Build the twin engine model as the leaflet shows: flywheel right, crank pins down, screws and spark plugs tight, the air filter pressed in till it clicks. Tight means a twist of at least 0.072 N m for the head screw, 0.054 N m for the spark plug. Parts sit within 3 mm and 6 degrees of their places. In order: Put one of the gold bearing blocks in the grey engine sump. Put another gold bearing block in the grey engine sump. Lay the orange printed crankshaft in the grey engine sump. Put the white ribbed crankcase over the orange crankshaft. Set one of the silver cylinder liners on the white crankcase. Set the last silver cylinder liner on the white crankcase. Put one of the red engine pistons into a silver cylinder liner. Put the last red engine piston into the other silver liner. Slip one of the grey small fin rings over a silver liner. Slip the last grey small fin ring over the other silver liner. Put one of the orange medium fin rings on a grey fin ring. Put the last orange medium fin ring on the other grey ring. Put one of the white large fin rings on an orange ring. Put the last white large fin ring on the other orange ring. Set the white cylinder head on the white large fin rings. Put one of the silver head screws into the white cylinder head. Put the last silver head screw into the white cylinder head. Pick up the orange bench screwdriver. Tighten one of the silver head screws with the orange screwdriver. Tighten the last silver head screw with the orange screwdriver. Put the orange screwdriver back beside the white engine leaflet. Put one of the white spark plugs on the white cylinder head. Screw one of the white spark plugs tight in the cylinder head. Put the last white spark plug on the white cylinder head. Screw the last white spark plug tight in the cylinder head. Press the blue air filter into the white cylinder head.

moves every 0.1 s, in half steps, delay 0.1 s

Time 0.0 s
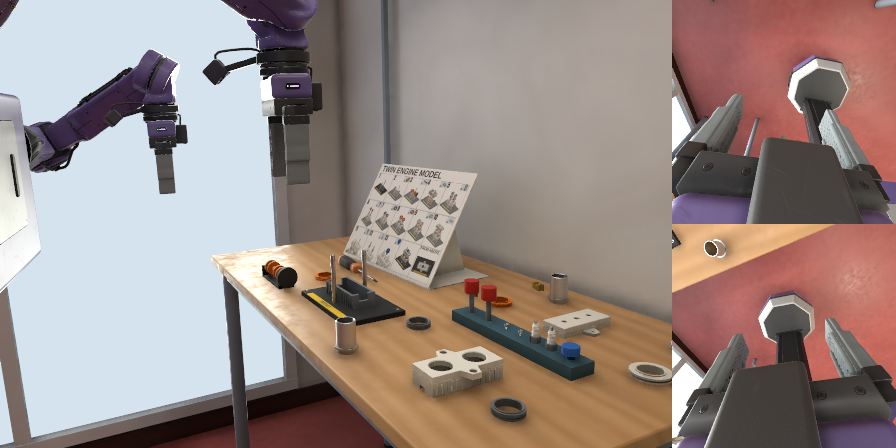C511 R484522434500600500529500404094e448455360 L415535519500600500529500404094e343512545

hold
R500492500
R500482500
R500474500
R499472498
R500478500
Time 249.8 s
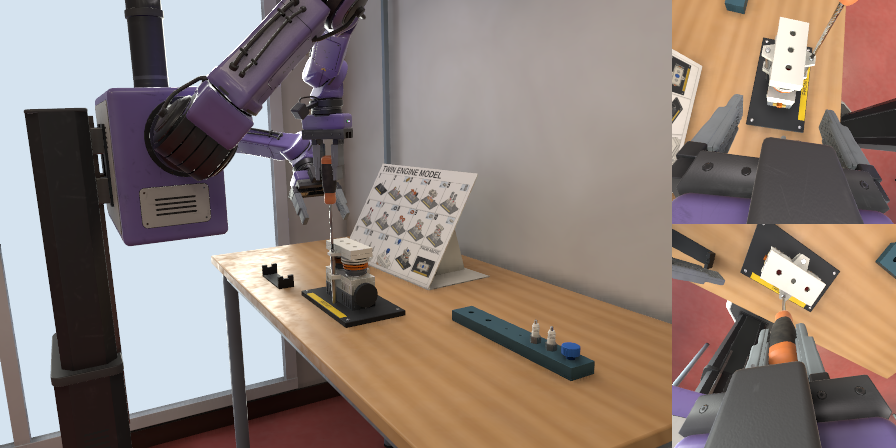C511 R494535539500600500580500440029e498454460 L491561569530571436410500457094e398509636

R500500500500652500500
R500500500500652500500e423450523
R500502500499652498500
R500502500499652498500
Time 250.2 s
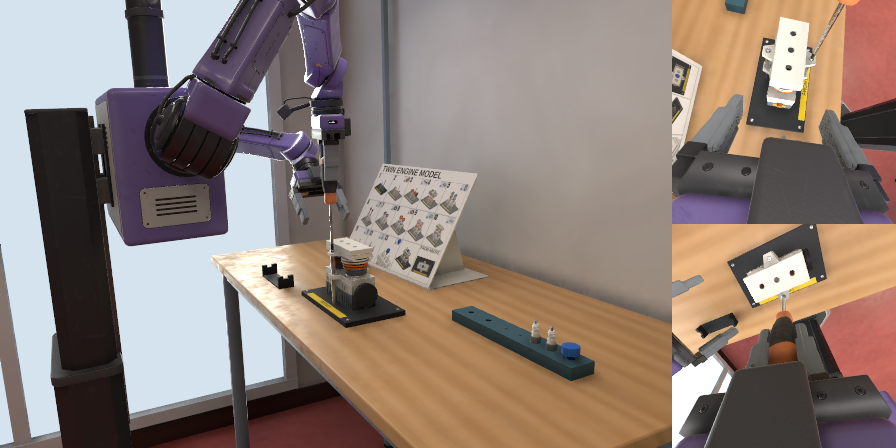C511 R494535540500600501492500400029e485446463 L491561569530571436410500457094e398509636

R500500500499644498500e420466530
R499494498499602498500
R499490498499546498500
R501488497500468500500
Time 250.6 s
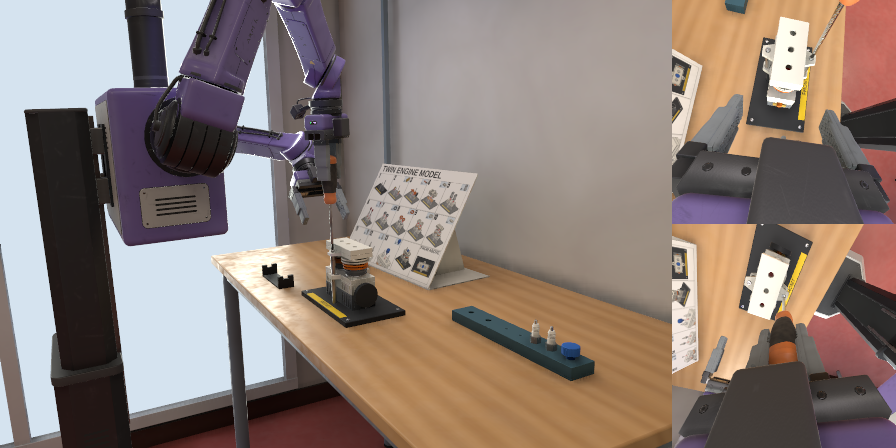C511 R494534540501600500443500418029e475441467 L491561569530571436410500457094e398509636

R502494499500406500500
R502498499501368502500e578532471
R502500499498354501500
R500500500498350501500e585548472
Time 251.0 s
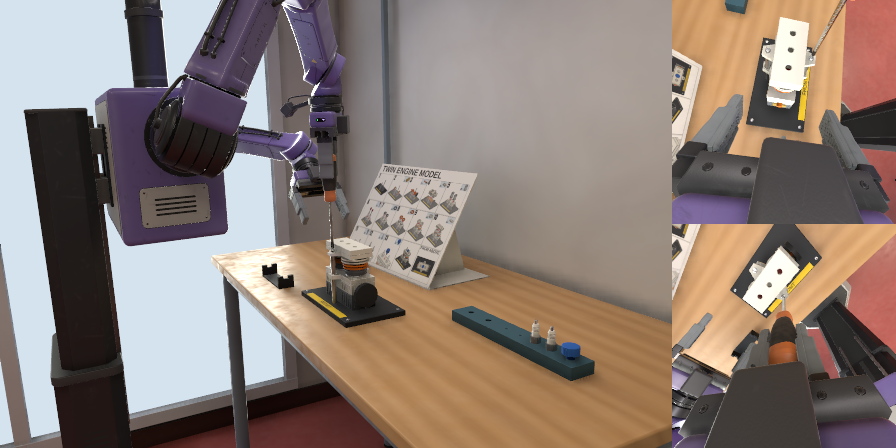C511 R494534539500600500512500401029e485445463 L491561569530571436410500457094e398509636

R500498500500348500500
R500498500500348500500
R502498499500348500500e571558482
R500500500500348500500
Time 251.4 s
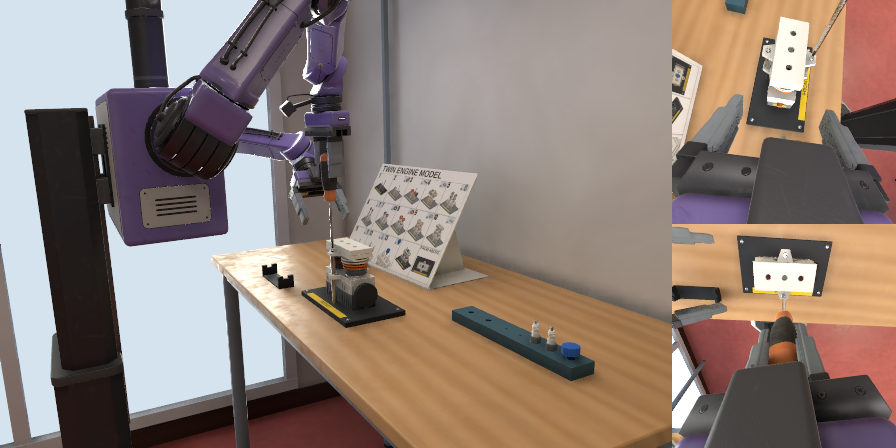C511 R494533539500600500585500448029e497454459 L491561569530571436410500457094e398509636

R500500500500350500500e564564491
R500502500500350500500
R500500500500348500500e551566496
R500500500500348500500
